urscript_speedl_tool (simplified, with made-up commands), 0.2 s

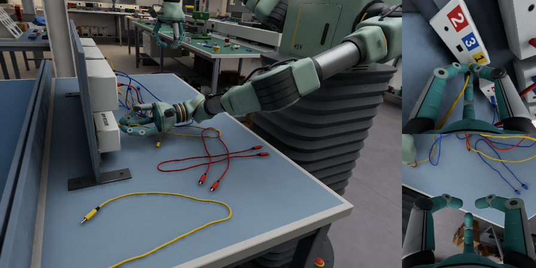R -98 152 959, 0 100 0, -43 0 90, 26, tips 0 -21 132, 18 11 132, -19 10 133. L -194 325 660, -91 12 -40, -11 -99 -4, 4, tips 0 10 146, 8 -5 145, -8 -6 146. Base. Camera 384, 4 46 89, 100 -8 0

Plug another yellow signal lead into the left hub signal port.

right: speedl(in_tool([-0.002, 0.000, -0.001, 0.00, 0.00, 0.00]), a=5)
right: rq_move(208)
right: set_thumb([0.000, 0.000, 0.000])
right: set_index([0.000, 0.000, 0.000])
right: set_middle([0.000, 0.000, 0.000])
left: speedl(in_tool([0.001, 0.005, 0.027, 0.00, 0.00, 0.00]), a=5)
left: rq_move(255)
left: set_thumb([0.000, 0.000, 0.000])
left: set_index([0.000, 0.000, 0.000])
left: set_middle([0.000, 0.000, 0.000])
set_base([0.000, 0.000, 0.00])
